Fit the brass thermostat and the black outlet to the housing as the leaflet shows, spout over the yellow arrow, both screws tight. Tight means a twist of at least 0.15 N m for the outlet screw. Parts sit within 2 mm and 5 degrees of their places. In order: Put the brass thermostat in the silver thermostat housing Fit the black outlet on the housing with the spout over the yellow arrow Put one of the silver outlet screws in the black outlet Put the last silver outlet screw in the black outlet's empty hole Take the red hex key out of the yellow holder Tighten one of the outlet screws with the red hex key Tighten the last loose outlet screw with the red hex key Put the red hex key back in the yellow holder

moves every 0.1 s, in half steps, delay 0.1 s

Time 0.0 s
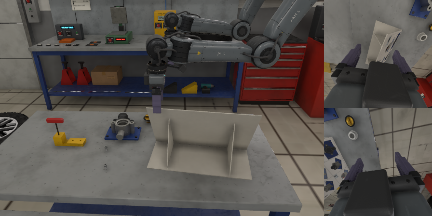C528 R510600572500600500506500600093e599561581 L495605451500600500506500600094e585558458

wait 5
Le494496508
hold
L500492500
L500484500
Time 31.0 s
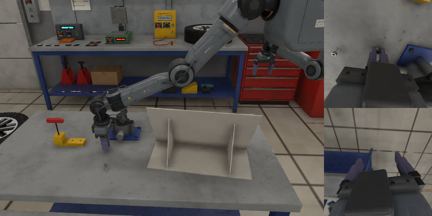C528 R656637620497600509599502517093e686600530 L433671476500600500506500600013e517583479

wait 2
R500496500 L500496500e502496496
R500482500e500482500 L500482500e502484496
R500468500e500466500 L500468500e501468498
R499462502e500458500 L500462500e498458499
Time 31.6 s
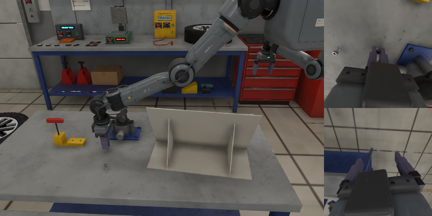C528 R656636620497600509599502517093e686598530 L433669476500600500506500600012e517581479

R500468500e500464500 L500466500e500464500
R500480500e500480500 L500480500e500480500
Re500494500 Le500494500
hold
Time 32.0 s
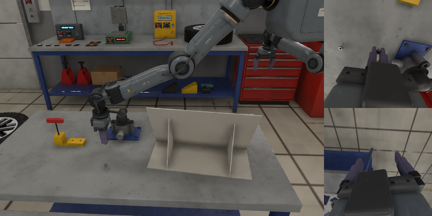C528 R656629620497600509599502517093e686591530 L433662476500600500506500600012e517574479

R500500500
hold
hold
L501490512
L503474529
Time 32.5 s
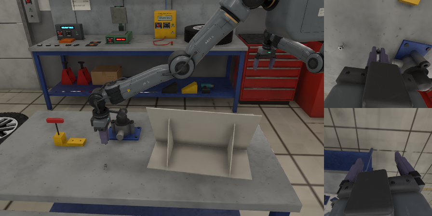C528 R656629620497600509599502517093e686591530 L433662477500600500506500600012e517574479

L507458548
L506446564500502500500
L506442572
L507442578
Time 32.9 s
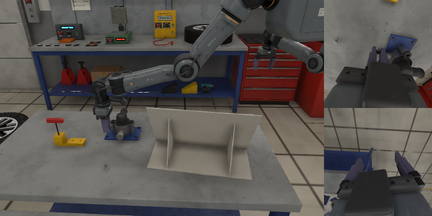C528 R656629620497600509599502517093e686591530 L434652488500600500506500600012e522579483

L509452579
L507462575
L506482564
L505504547
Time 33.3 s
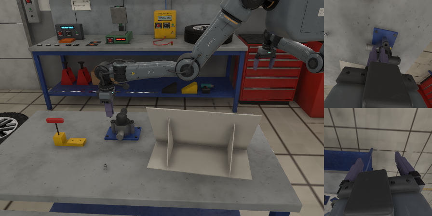C528 R656629620497600509599502517093e686591530 L436643503500600500506500600012e525580489

L503524529
L501534512500502500500
L499528502
L500512500
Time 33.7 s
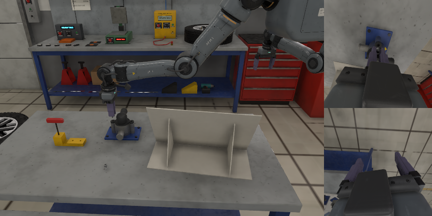C528 R656629620497600509599502517093e686591530 L436648510500600500507500600012e524579492

L500502500
hold
hold
L500502500
L500508500500498500500
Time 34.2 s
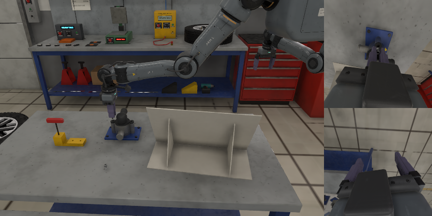C528 R656629620497600509599502517093e686591530 L436649510500600500507500600012e524579492

L500510500
L500510500
L500510500
L500512500
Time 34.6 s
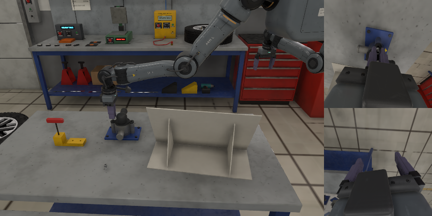C528 R656629620497600509599502517093e686591530 L437651510500600500506500600012e524579493

L500512500
L499510502
L500510500
L500510500
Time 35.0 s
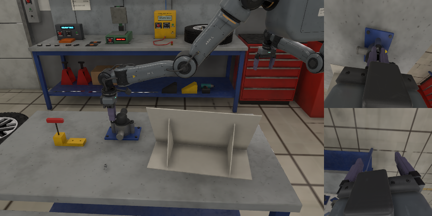C528 R656629620497600509599502517093e686591530 L437653510500600500506500600012e523578493

L500508500
hold
hold
L500502500500500500518
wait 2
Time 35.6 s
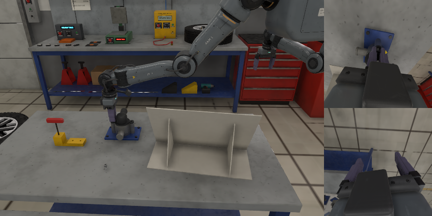C528 R656629620497600509599502517093e686591530 L436654510500600500506500600012e523578493

hold
L500502500
hold
L500496500
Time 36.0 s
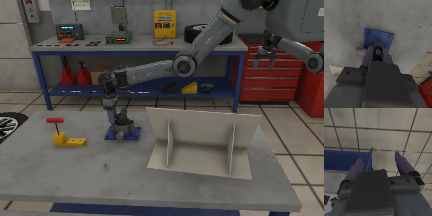C528 R656629620497600509599502517093e686591530 L436655510500600500506500600030e523578493

L502480501
L507464504
L520458514
L529462522
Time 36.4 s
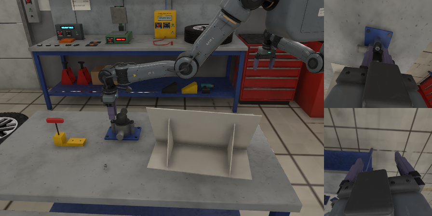C528 R656629620497600509599502517093e686591530 L437649511500600500506500600030e525579493

L529470522
L527480518499500497500
L515490510
hold
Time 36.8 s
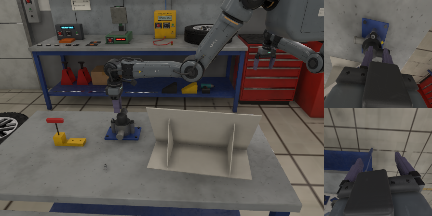C528 R656629620497600509599502517093e686591530 L443643515500600500506500600030e531583493

hold
hold
B499500500
B493502500
B482504500
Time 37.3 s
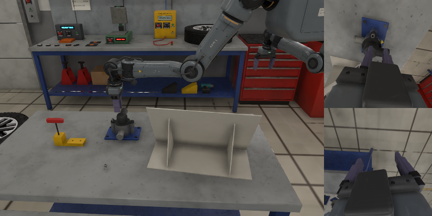C528 R656629620497600509599502517093e686591530 L443643516500600500506500600030e531583493

B470507501
B459510501
B451512501
B445513500
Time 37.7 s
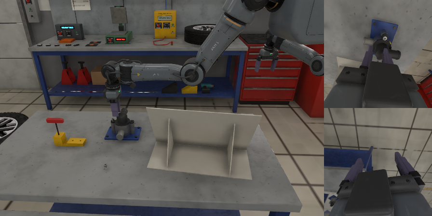C528 R655629608497600509599502517093e685591518 L443643503500600500506500600030e530583480

B440514500
B439515501
B440515501
B443514501
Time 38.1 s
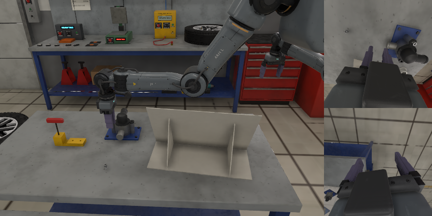C528 R653629581497600509598502517093e683591492 L441643476500600500506500600030e528583454

B449512501
B457510501
B467508500
B478505500
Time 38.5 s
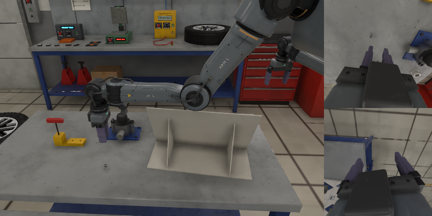C528 R651629559497600509598502518093e682591468 L439643453500600500506500600030e527583430

B489502500
hold
hold
hold
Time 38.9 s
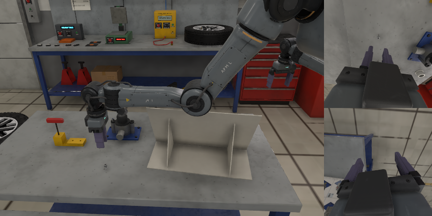C528 R651629551497600509598502518093e681591462 L439643445500600500506500600030e527583424

hold
hold
hold
L500518500
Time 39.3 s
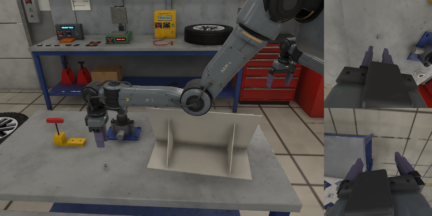C528 R651629551497600509598502518093e681591462 L439643446500600500506500600030e527583424

L501536498
L501546498
L498548499
L498548499
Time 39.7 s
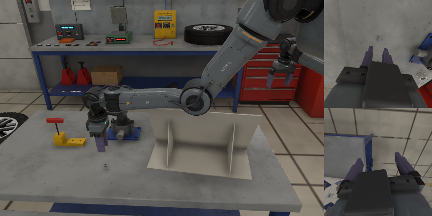C528 R651629551497600509598502518093e681591462 L439648445500600500506500600030e526583424

L498548499501502503500
L500550500
L503550499500500500500
L500544500
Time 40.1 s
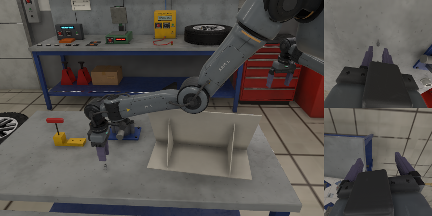C528 R651629551497600509598502518093e681591462 L439659445500600500506500600030e524581425

L498540499
L500532500
L500522500
L500512500
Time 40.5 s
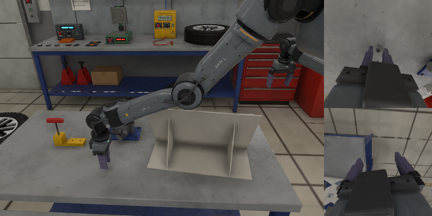C528 R651629551497600509598502518093e681591462 L439669445500600500506500600030e520578426

hold
hold
L500498500500500500470
hold
L500500500
